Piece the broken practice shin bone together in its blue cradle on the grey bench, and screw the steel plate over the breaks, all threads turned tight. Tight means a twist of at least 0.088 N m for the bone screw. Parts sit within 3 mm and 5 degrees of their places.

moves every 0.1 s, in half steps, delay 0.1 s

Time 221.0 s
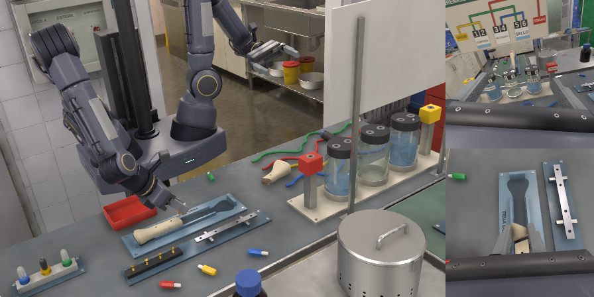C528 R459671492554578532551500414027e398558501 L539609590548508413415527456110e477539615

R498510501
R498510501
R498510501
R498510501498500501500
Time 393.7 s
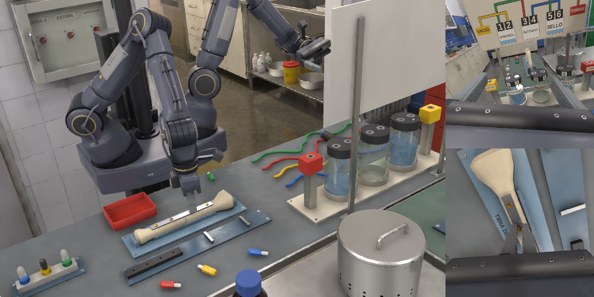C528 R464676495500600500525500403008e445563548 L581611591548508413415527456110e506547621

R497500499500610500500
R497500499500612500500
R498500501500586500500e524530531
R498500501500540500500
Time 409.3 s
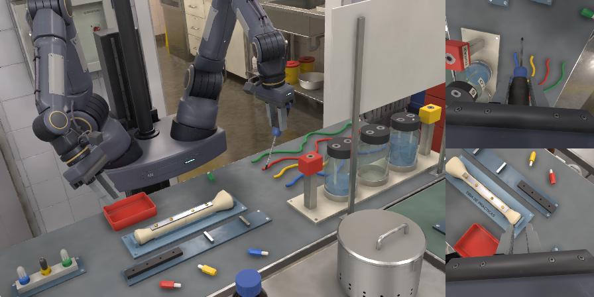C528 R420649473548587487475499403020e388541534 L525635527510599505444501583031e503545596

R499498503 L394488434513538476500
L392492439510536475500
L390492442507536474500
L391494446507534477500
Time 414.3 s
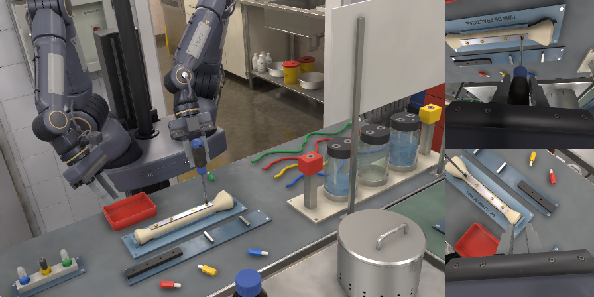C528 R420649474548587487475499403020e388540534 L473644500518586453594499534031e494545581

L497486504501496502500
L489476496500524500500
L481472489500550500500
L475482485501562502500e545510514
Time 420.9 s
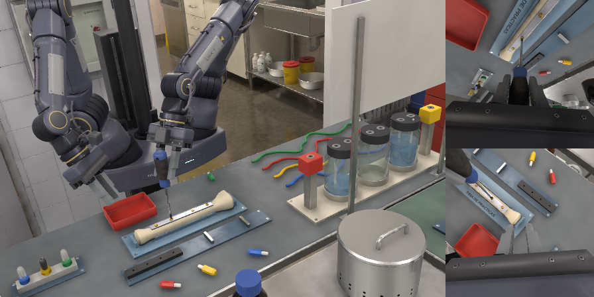C528 R420649473548587487475499403020e388541535 L450644487476587456588500452031e507556567

L499506503502504499500
L499506503502522499500
L499506503502540499500
L502506504501548502500
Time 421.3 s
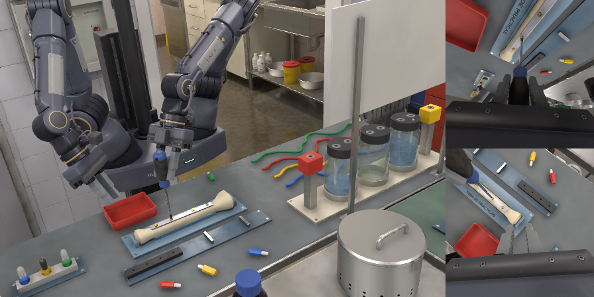C528 R420649474548587487475499403020e388541534 L450644487474587458585499447031e508557566

L502504504501550502500
L499504503500552500500
L497504504499550498500e541562471
L497504504500552500500
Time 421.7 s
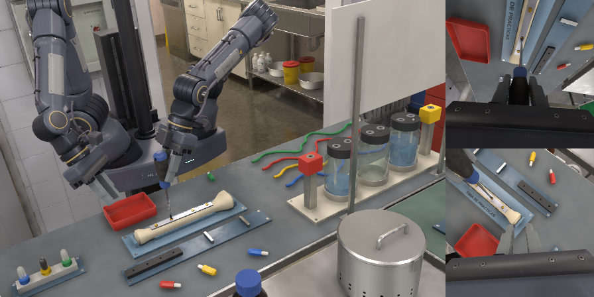C528 R420649473548587487475499403020e388541534 L450644487460587470560500420031e520568562

L499504503500552500500
L499504503500552500500
L499504503500552500500
L499504503500552500500
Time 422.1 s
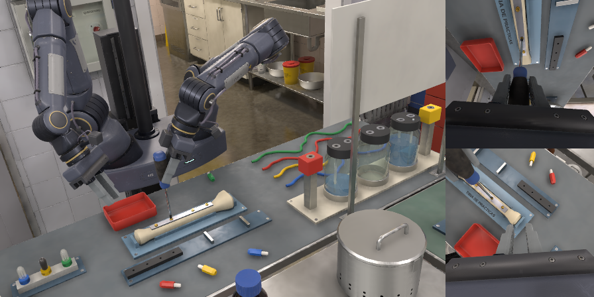C528 R420649473548587487475499403020e387541535 L450644487454587485530500405031e525580555

L497504504500550500500
L497504504500550500500
L498504505498550501500
L500504504498534501500
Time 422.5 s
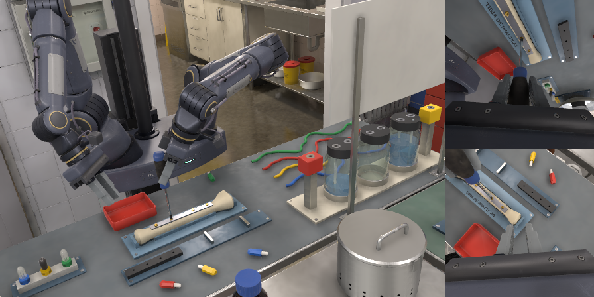C528 R420649473548587487475499403020e387541535 L450644487452588503494500400031e523588548

hold
hold
L499504503500486500500
L499500503500474500500
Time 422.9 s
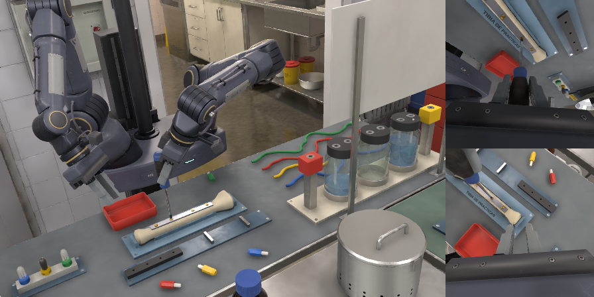C528 R420649474548587487475499403020e387541535 L450644487453587511476499403031e522590545

L499494503500480500500
L499486503500488500500
L496478500500472500500e506480517
L493476499500450500500
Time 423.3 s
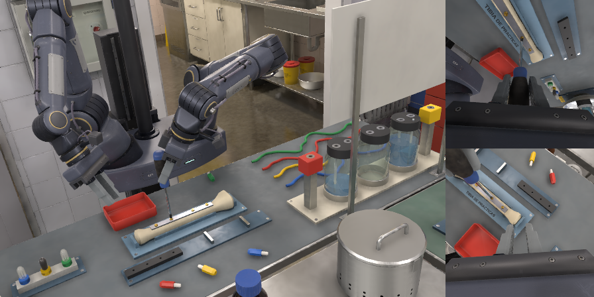C528 R420649473548587487475499403020e387541535 L450643487452588504490499401031e523587548

L489480496500436500500
L486488494501432502500
L484494490501430502500
L485496492500430500500
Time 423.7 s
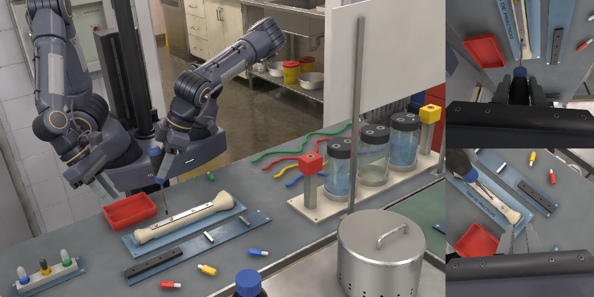C528 R420649474548587487475499403020e388540534 L447639486454587484534500406031e522576556

L483496493500428500500
L483498493500430500500
L484498490500428500500e421444512
L485498492501434502500
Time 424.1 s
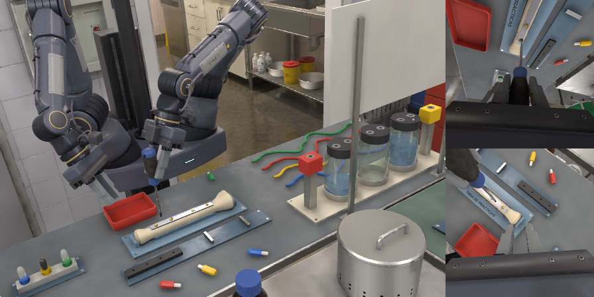C528 R420649474548587487475499403020e388540534 L444639483469587463577500436031e510561561

L486502494501444502500
L488506495500454500500
L492504497500472500500
hold
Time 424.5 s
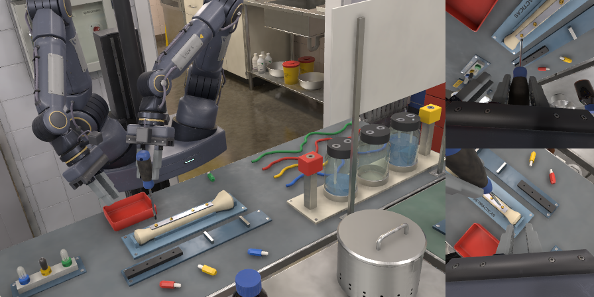C528 R420649473548587487475499403020e388540534 L441640481487588454596500473031e494554562

hold
hold
L502504504
L503510505
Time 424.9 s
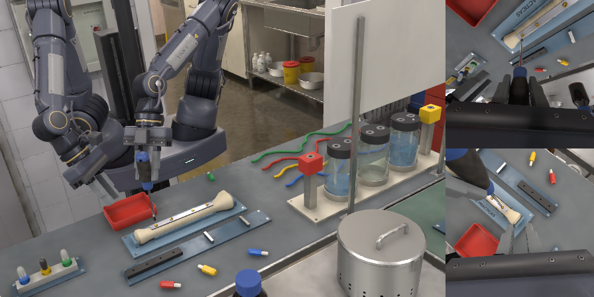C528 R420649473548587487475499403020e388540534 L440640481489588453597501477031e492553561

L503514505
L500512504
L499510503
L499508503
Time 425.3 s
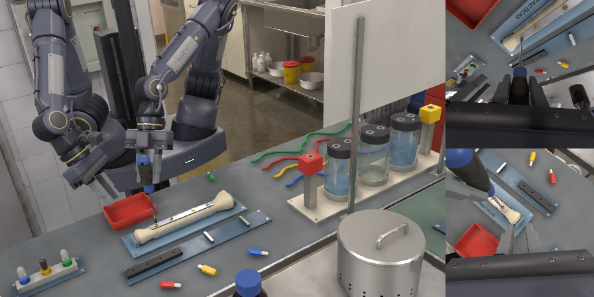C528 R420649473548587487475499403020e388540534 L441643481488588453597501477031e492554561

L500506504
L500506504502504499500
L499508503502522499500
L501508502502540499500
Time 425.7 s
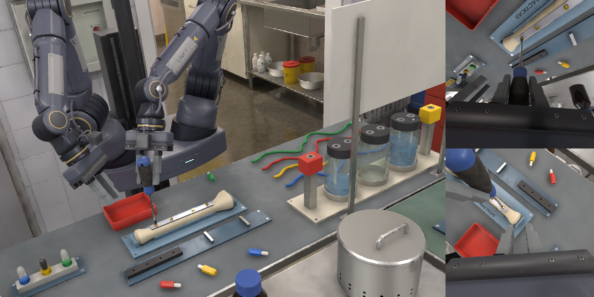C528 R420649474548587487475499403020e388540534 L440644481488587452597500477031e492554560

L502506504503548501500
L502506504500550500500
L500506504500550500500
L499506503502550499500
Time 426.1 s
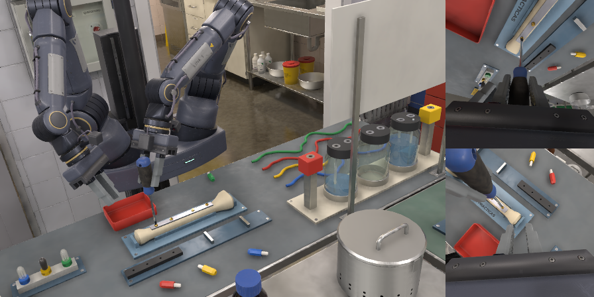C528 R420649473548587487475499403020e388540534 L440644481473587459584500446031e504560558

L499506503502552499500
L499506503500552500500
L500506504500552500500
L500506504500552500500e532562469
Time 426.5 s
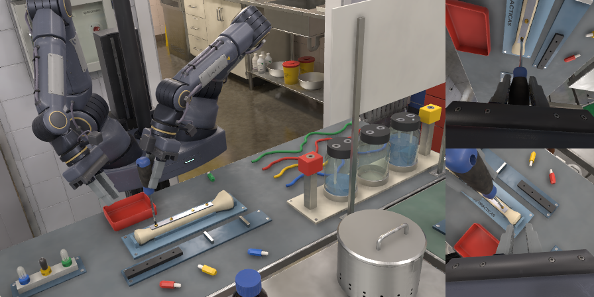C528 R420649473548587487475499403020e388540534 L440644481461588472559500419031e514571553

L499506503500552500500
L499506503500552500500
L499506503500552500500
L500506504500548500500
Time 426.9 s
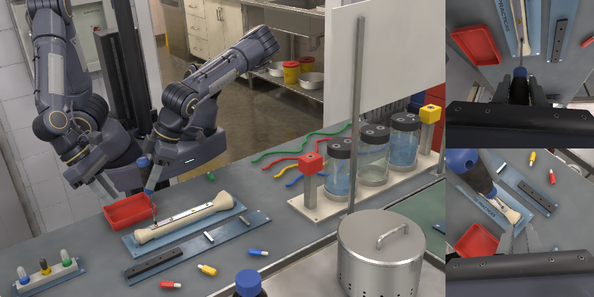C528 R420649473548587487475499403020e388540534 L440644481453588488524500403031e518582547

L498506505500532500500
hold
hold
L499504503500488500500
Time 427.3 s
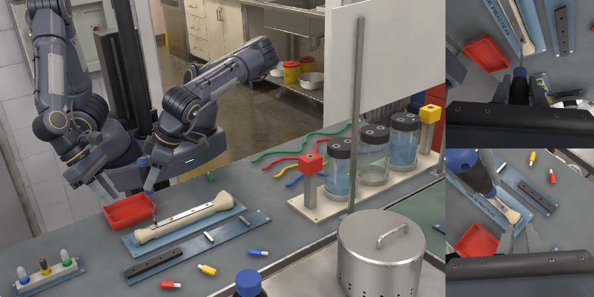C528 R420649473548587487475499403020e388540534 L440644481452588499503500400031e517587543

L499502503501474502500
L499494503501478502500
L500484504
L503468505500496500500
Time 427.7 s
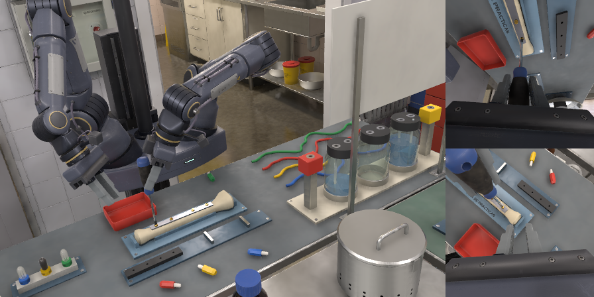C528 R420649474548587487475499403020e388540534 L440644481452587493515500401031e518584546

L511456508500490500500e507482519
L529450519500476500500
L552456528500462500500
L563470534500454500500
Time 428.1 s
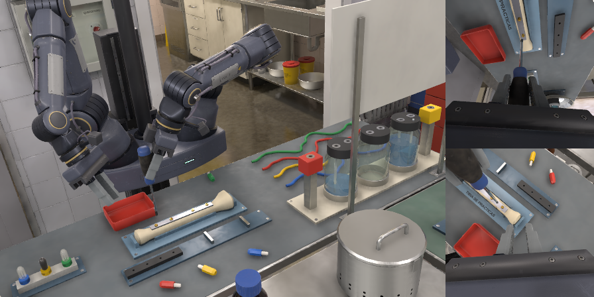C528 R420649473548587487475499403020e387540535 L443636483453588489524500403031e520579551

L567488536500452500500
L567496536500452500500
L564498536500454500500
L563498534500452500500
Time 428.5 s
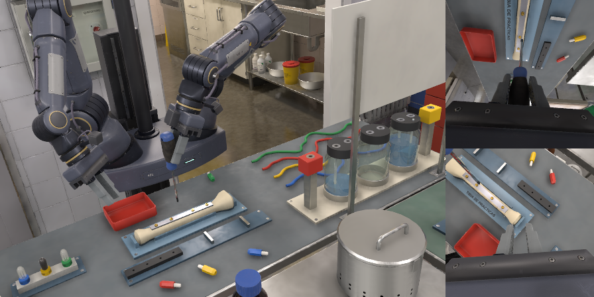C528 R420649474548587487475499403020e388540534 L457632490460587473557500418031e525567569

L562498532500450500500
L558500532500452500500
L555500531500452500500
L557498530500450500500e472468556
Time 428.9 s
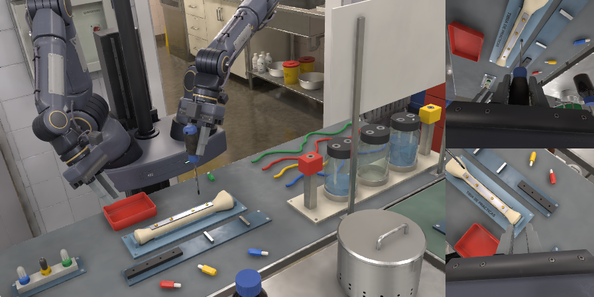C528 R420649474548587487475499403020e388540534 L469632496471587461580500440031e522557586

L554498529500452500500
L553498527500452500500
L552498528502452499500
L552498528502450499500
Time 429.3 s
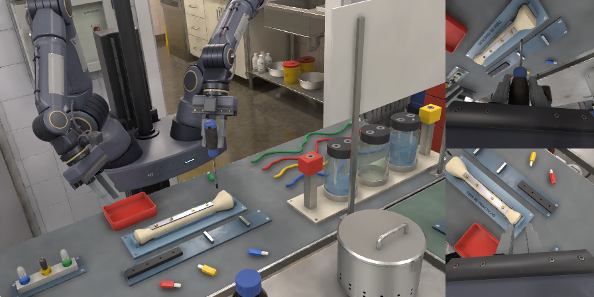C528 R420649474548587487475499403020e388540534 L483632502489587453597501477031e515550598

L552498528500450500500
L549498527500452500500
L549500527500452500500
L552500524503450501500
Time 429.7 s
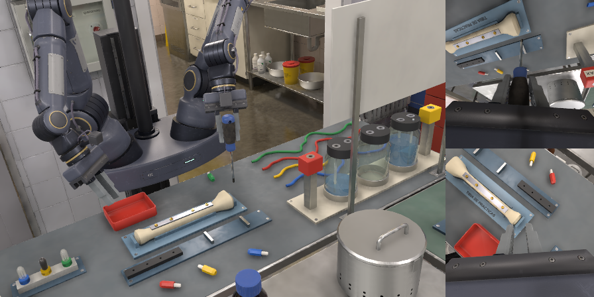C528 R420649474548587487475499403020e388540534 L495632508506588452599501514031e508546604

L552498519508450503500
L554498514512452505500
L556500510512454507500
L560500513513454509500
